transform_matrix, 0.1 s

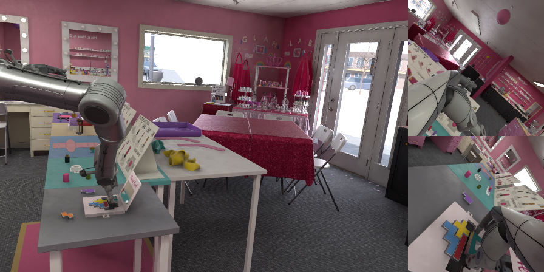R 554 -204 839, 21 -7 -98, 41 91 2, 33, tips 13 14 134, 16 79 135, 7 48 70, -11 46 62. L 519 280 1290, 29 -94 -17, -96 -28 -9, 104, tips 9 10 133, 25 -112 135, 7 -113 135, -11 -113 131. Base. Camera -65 -1308 1371, 70 69 -21, 71 -70 7
right matrix: -0.887 0.411 0.209 0.554 0.405 0.911 -0.072 -0.204 -0.220 0.021 -0.975 0.839; gripper: 0.033; thumb: 0.013 0.014 0.134; index: 0.016 0.079 0.135; middle: 0.007 0.048 0.070; ring: -0.011 0.046 0.062
left matrix: -0.033 -0.957 0.289 0.519 -0.191 -0.278 -0.941 0.280 0.981 -0.087 -0.174 1.290; gripper: 0.104; thumb: 0.009 0.010 0.133; index: 0.025 -0.112 0.135; middle: 0.007 -0.113 0.135; ring: -0.011 -0.113 0.131
base: 0.000 0.000 0.000

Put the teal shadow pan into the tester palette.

right matrix: -0.874 0.427 0.232 0.556 0.419 0.904 -0.084 -0.200 -0.246 0.023 -0.969 0.838; gripper: 0.018; thumb: 0.013 0.022 0.133; index: 0.017 0.071 0.134
left matrix: -0.034 -0.957 0.289 0.519 -0.191 -0.278 -0.941 0.281 0.981 -0.088 -0.174 1.290
